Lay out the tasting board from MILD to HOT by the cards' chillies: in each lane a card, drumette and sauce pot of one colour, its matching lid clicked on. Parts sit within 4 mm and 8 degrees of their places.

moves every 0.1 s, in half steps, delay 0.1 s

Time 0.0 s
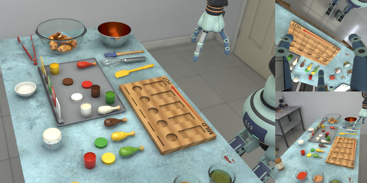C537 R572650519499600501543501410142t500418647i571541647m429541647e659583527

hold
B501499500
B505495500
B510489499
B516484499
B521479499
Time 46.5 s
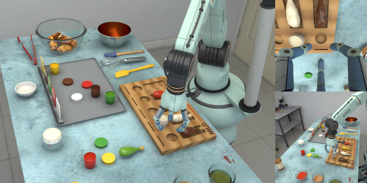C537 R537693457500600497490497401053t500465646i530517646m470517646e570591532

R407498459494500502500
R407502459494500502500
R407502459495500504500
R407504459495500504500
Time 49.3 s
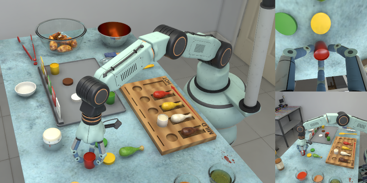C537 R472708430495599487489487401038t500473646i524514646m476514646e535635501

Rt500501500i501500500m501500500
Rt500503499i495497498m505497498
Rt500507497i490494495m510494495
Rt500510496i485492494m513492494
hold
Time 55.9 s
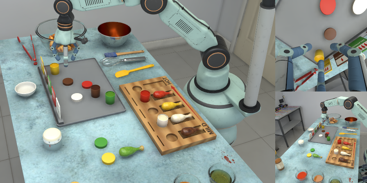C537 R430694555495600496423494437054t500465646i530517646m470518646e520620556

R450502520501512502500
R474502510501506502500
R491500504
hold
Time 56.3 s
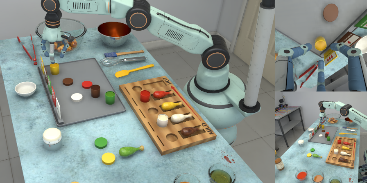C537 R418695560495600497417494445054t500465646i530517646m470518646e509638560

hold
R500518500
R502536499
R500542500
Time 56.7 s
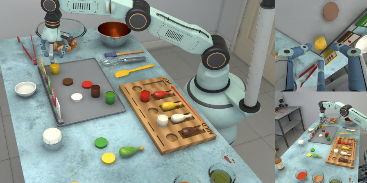C537 R418696561494600497417494445054t500465646i530517646m470518646e509638560

R500540500t500504500i496498500m503498500
R500536500
R500530500
R500518500t500504500i496498500m503498500
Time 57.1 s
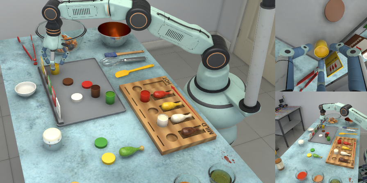C537 R418705561494600497417494445049t500468646i528516646m471516646e509638560

Rt500504500i496498500m503498500
Ri496498500m503498500
Rt500504500i496498500m503498500
Rt500504500i496498500m503498500
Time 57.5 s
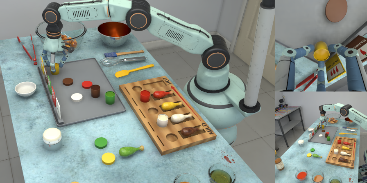C537 R418707561494600497417494445040t500472646i524514646m475514646e509638559

Ri496498500m503498500
Rt500501500i498498499m501500500
Rt500504498i493495497m507497498
Rt500509496i488492494m512494495
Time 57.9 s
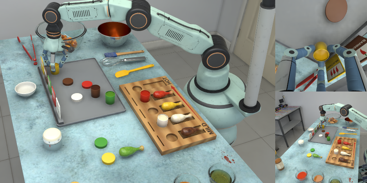C537 R418707561494600497417494445037t500474647i522513647m476514646e509638559

Rt500510496i487492494m514492494
R500496500
R503478497m512493495
R512458493501498502500
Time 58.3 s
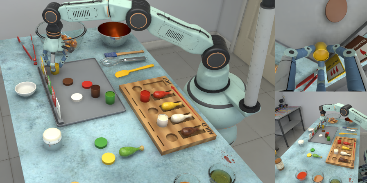C537 R418707561494600497417494445034t500475646i521512646m477513646e509638559

R535442480501492502500
R558432467500486500500
R576440457499482498500
R586456451499480498500
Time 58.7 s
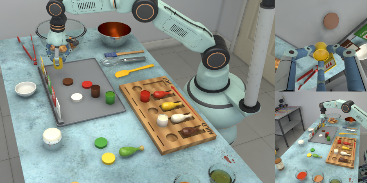C537 R425695556493600497420493440034t500475646i521512646m477513646e516625557

R590470450501480497500
R593476446501480497500
R595482446499480498500
R595486446499478498500
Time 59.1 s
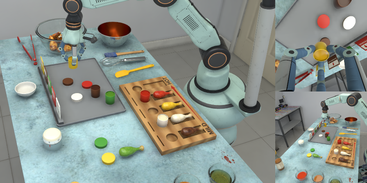C537 R444688545494600497430494429034t500475646i521512646m477513646e533606552

R593490446501478497500
R593494446501478497500
R593496446499478498500
R593496446499480498500
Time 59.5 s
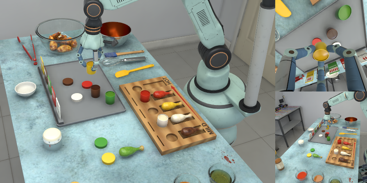C537 R465685533495600497443495418034t500475646i521512646m477513646e550595549

R593496446499480498500
R593498446499478498500
R595498446499478498500
R595500446499478498500
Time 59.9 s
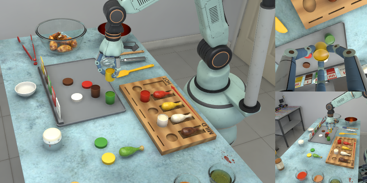C537 R485685521496600496457494410034t500475646i521512646m477513646e565588549

R592504449499478498500
R592508449501478497500
R593514446499480498500
R589522448499480498500
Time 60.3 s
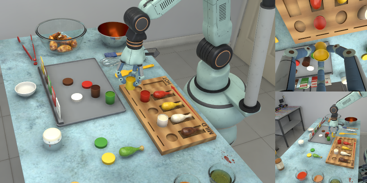C537 R506685509497600496472495404034t500475646i521512646m477513646e576585551

R583534450499480498500
R573544456499482496500
R548546470499490496500
R524542484499496498500
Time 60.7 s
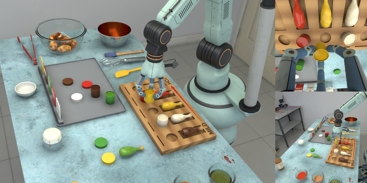C537 R524692498498600495487495401034t500475646i521512646m477513646e579584553

R507524495
R500508500
hold
R500500500
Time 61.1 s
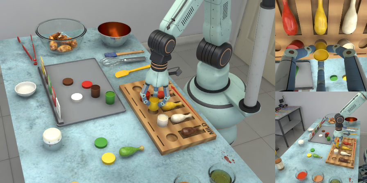C537 R527698496499600495489495401034t500475646i521512646m477513646e577585551

R500502500
R499512498
R499522498
R499528498
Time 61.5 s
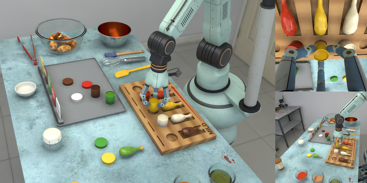C537 R527700496499600495488495401034t500475646i521512646m477513646e577585550

R500526500t500507497i491495496m509494496
R500516500t500502499i497498499m503498499
Rt500499500i501501500m499501500
Rt500497500i503502500m497502500
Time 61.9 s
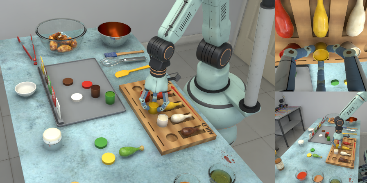C537 R527705496499600495488495401035t500474646i521512646m477513646e574586548

Rt500495500i504503500m496503500
Rt500494500i506504500m495503500
Ri505503500m497502500
hold
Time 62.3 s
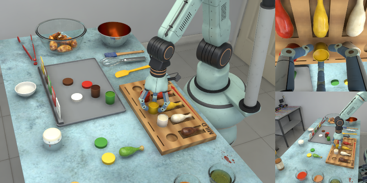C537 R527705496499600495489495401046t500469646i526516646m472516646e574586548

hold
Rt500500501m500501501
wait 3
R500478500
R493456503t500495500i504502501m496502500
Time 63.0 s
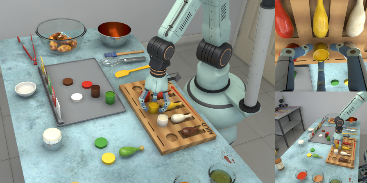C537 R528704496499600495489495401050t500467647i528517646m472517647e574586548

R463448510
R431452516
R407468520502498499500i502501500
R397486523
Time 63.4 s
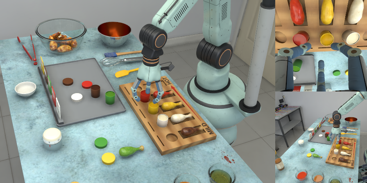C537 R517694499499600495489495401058t500463647i532519647m468519647e576585550

R396496524503500501500
R394498525
R396500524503500501500
R396500524503500501500
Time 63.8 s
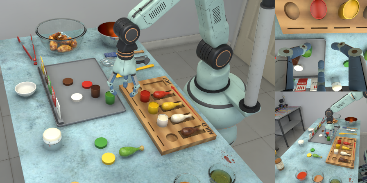C537 R494692504500600496489496401059t500463647i533519647m468519647e564589545

R397500523503500501500
R396502524
R396506524503500501500
R397512523
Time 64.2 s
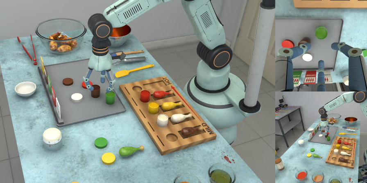C537 R472693510501600498489498401059t500463647i533519647m468519647e549597541

R399524523
R409536521503500503500
R441542513
R472538505
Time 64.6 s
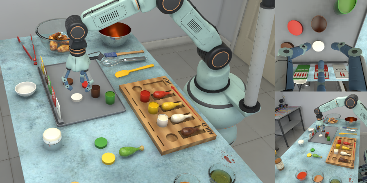C537 R451699515501600500489500401059t500463647i533519647m468519647e533609539

R490522502
R498506501
hold
hold
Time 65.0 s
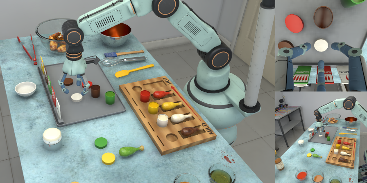C537 R449703515500600500489500401059t500463647i533519647m468519647e529613539

hold
hold
R500514500
R501528502
R499534503
